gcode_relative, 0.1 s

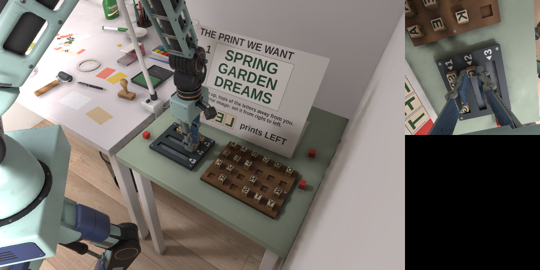R 403 224 44, 0 0 -100, -71 -70 0, 17. Base. Camera 316 -364 673, 14 69 -71, 98 -21 -1

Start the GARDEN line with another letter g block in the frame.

G91 G1 X-0.2 Y0.6 Z-0.1 A0.0 B0.0 C0.0 S0.0
